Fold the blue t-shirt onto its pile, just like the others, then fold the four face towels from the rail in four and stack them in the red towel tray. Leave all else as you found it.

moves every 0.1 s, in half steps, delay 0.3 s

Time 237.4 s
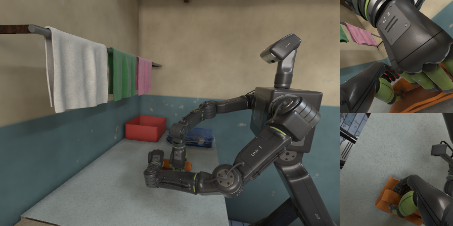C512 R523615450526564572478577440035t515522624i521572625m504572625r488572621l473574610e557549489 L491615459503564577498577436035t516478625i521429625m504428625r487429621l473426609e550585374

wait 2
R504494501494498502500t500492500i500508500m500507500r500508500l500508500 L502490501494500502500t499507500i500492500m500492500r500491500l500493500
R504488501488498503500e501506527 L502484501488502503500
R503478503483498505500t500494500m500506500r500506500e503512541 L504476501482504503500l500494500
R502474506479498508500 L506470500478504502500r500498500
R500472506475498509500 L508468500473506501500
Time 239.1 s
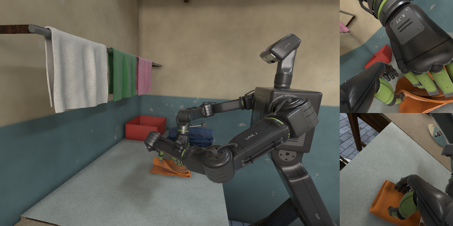C512 R523608452508596526471528408050t515514624i521579625m504579625r488580621l473582610e566557525 L493608459503596527490528404050t514485625i521421625m504420625r487420621l472418609e537564369

R507504519469500508500 L507502519468500504500
R509506518470500510500 L507504517470500504500
R508506514472500510500 L506506515470500504500
R506510513472500510500 L506508513469500502500
R505514509472500510500 L505512509469500502500
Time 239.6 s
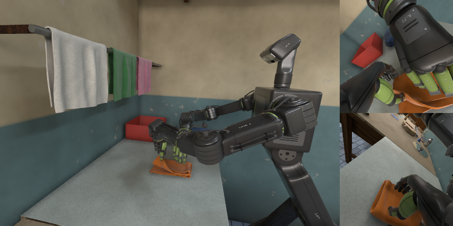C512 R524610456500600498470498405050t515514624i521579625m504579625r488580621l473582610e578566538 L494609463499600499490499401050t514485625i521421625m504420625r487420621l472418609e532556379

R504518507473500507500 L504516507472500503500
R504518507475500507500 L503516505474500505500
R503516505481502507500 L503512503480500503500
R502512501489502505500 L503508503486500502500
R502504499494500502500 L502504499
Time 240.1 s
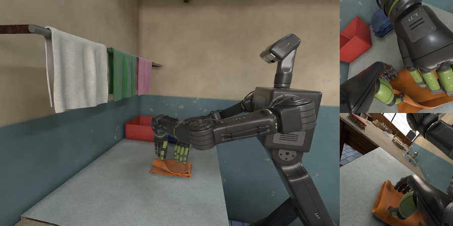C512 R524613458492596472471471409050t515514624i521579625m504579625r488580621l473582610e589575543 L494613465497596472491471405050t514485625i521421625m504420625r487420621l472418609e530552393

hold
R501498498
hold
hold
hold
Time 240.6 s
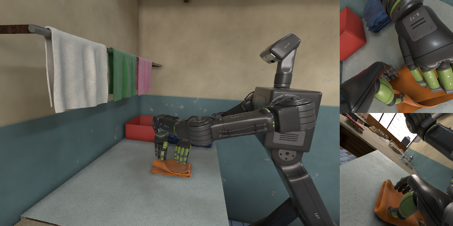C512 R524615458490594467471465411050t515514624i521579625m504579625r488580621l473582610e592577543 L494614465496594465491465407050t514485625i521421625m504420625r487420621l472418609e530551397

R501498498
R501498496 L503500497
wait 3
L500498492
L495498483
L493498473e497492482
